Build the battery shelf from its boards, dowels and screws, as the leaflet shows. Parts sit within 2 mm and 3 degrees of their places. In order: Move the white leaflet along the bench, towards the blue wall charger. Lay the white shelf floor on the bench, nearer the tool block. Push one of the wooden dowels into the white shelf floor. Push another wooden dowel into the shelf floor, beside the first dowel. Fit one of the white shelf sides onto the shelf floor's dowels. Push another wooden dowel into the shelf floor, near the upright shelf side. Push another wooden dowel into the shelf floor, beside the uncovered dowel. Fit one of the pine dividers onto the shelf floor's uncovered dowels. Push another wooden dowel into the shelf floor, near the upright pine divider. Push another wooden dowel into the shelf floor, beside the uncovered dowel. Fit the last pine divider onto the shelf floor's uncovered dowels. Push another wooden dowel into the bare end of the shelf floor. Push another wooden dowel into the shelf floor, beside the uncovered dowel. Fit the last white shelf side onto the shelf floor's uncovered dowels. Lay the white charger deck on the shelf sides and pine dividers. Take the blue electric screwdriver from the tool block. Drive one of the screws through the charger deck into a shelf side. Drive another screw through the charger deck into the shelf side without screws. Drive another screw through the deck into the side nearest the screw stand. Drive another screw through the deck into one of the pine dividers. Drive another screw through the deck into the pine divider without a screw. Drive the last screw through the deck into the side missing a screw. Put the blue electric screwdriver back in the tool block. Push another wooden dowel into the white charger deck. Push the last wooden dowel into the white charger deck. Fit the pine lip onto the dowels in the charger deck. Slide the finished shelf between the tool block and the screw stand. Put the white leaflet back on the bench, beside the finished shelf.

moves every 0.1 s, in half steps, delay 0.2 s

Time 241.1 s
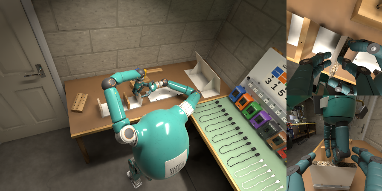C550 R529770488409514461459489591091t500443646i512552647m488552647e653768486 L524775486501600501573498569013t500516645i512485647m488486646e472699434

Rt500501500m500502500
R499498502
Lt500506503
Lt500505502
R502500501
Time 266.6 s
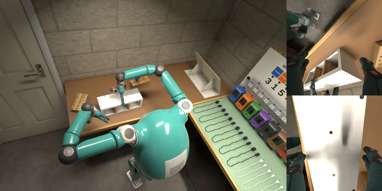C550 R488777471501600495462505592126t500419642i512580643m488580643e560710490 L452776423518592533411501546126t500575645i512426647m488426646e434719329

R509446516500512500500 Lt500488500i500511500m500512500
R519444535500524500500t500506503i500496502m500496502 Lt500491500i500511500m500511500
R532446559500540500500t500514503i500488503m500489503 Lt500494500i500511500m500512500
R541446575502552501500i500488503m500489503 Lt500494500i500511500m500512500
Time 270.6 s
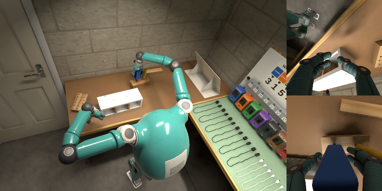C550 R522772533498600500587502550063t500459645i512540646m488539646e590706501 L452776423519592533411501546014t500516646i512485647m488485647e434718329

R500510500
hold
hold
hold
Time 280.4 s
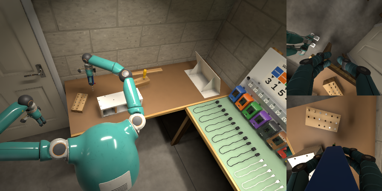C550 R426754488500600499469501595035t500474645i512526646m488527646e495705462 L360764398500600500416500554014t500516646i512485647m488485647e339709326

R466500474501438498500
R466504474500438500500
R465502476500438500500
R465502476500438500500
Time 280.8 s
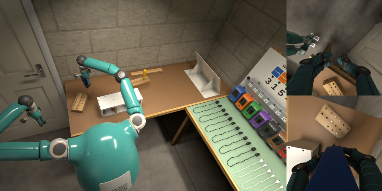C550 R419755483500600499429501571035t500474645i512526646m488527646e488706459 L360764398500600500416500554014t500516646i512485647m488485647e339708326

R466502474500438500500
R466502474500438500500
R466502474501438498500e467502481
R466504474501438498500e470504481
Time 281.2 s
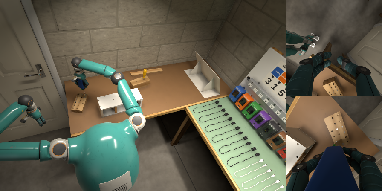C550 R411756478500600499405500531035t500474645i512526646m488527646e481708457 L360764398500600500416500554014t500516646i512485647m488485647e339708326

R468504475500438500500e472508484
R470508476500442500500e474508485
R478508483500454500500e479506488
R484506488500468500500
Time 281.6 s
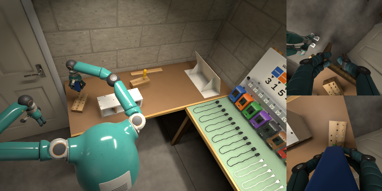C550 R405757473500600500400500490035t500474645i512526646m488527646e476709454 L360764398500600500416500554014t500516646i512485647m488485647e339708326

R492500493
R499500497500496500500
hold
hold
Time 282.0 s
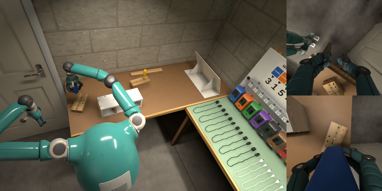C550 R401759470500600500406500466035t500474645i512526646m488527646e473710452 L360764398500600500416500554014t500516646i512485647m488485647e339709326

hold
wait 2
R502504492
R504512484498500499500
R504516481
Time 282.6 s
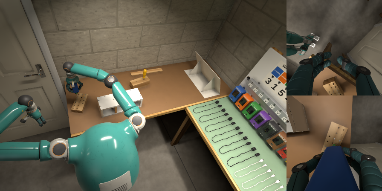C550 R401759470500600500406500466035t500474645i512526646m488527646e473710453 L360764398500600500416500554014t500516646i512485647m488485647e339709326

R504516484
R503516490
R502514497
R500512500
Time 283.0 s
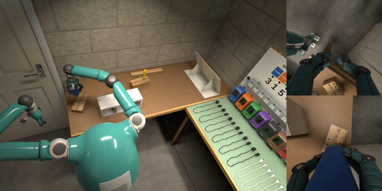C550 R402763466501600499406501466035t500474645i512526646m488527646e475712454 L360764398500600500416500555014t500516646i512485647m488485647e339709326

R500516500
hold
hold
hold
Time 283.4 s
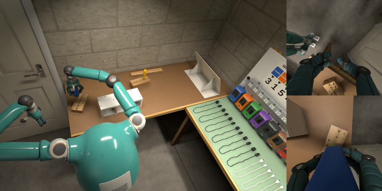C550 R403764466501600500406500466035t500474645i512526646m488527646e475712455 L360764398500600500416500554014t500516646i512485647m488485647e339709326

R499512502498500499500
hold
hold
hold
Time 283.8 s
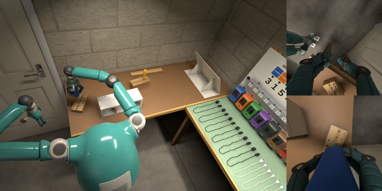C550 R402764466501600499406501466035t500474645i512526646m488527646e475713455 L360764398500600500416500555014t500516646i512485647m488485647e339709327

hold
hold
R500500500
R500488500
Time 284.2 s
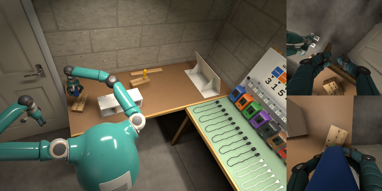C550 R402764466501600499406501466035t500474645i512526646m488527646e475713455 L360764398500600500416500554014t500516646i512485647m488485647e339709326

R500472500
R500454500
R500444500
R501438498e493466480
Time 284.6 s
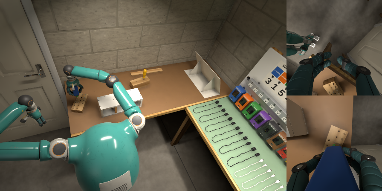C550 R402762466501600499406501466035t500474645i512526646m488527646e475712454 L360764398500600500416500554014t500516646i512485647m488485647e339709326

R511424501e499458481
R528418507e517456491
R559432513
R588456520
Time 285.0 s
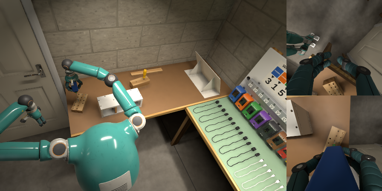C550 R404746466501600499406501466035t500474645i512526646m488527646e475702450 L360764398500600500416500554014t500516646i512485647m488485647e339709326

R601466525
R604468524
R601468520e596482524
R601470520e594482516
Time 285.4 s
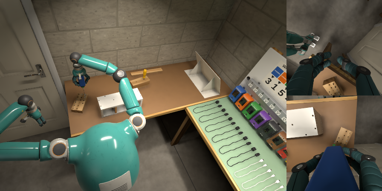C550 R423736471501600499406500466035t500474645i512526646m488527646e495698459 L360764398500600500416500555014t500516646i512485647m488485647e339709326

R603478521e596490513
R604492524
R605496525
R606496523e596492492
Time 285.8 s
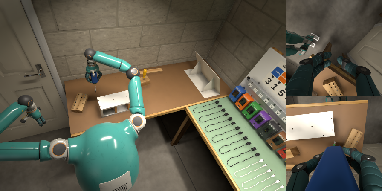C550 R445732475501600500406500466035t500474645i512526646m488527646e517696462 L360764398500600500416500554014t500516646i512485647m488485647e339709326

R606498523e596492485
R607496521e591504485
R606500523e587512485
R605498522498500499500e580512481
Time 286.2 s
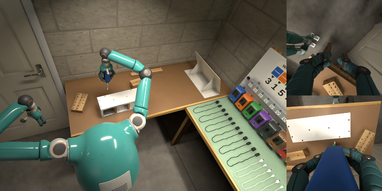C550 R468731480501600500406500466035t500474645i512526646m488527646e538696460 L360764398500600500416500554014t500516646i512485647m488485647e339709326

R605498522e575512476
R606500523
R606496523
R605498522
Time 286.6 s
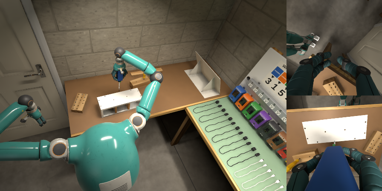C550 R488732485501600499406500466035t500474645i512526646m488527646e551699457 L360765398500600500416500555014t500516646i512485647m488485647e339708326

R602498523
R594498521
R570498514
R545500509
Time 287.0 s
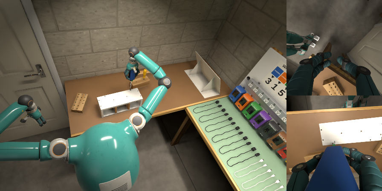C550 R513731490500600499406500466035t500474645i512526646m488527646e568704449 L360764398500600500416500554014t500516646i512485647m488485647e339708326

R520500505499500497500
R506498501
hold
Rt500535483i500472490m500470488
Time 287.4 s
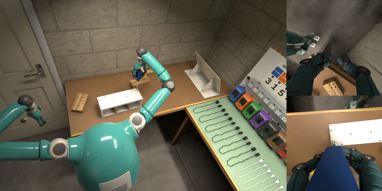C550 R522732492501600499406501466035t500474645i512526646m488527646e571705447 L360764398500600500416500554014t500516646i512485647m488485647e339708326

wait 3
R507502504
R514508508502500501500
R516512509
R511514504
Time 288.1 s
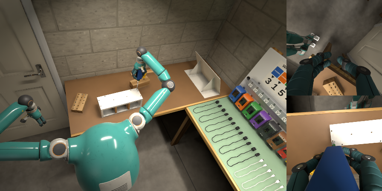C550 R523732493501600499406501466035t500474645i512526646m488527646e571705446 L360764398500600500416500554014t500516646i512485647m488485647e339708326

R504514500
R500514500
R500514500
R500514500
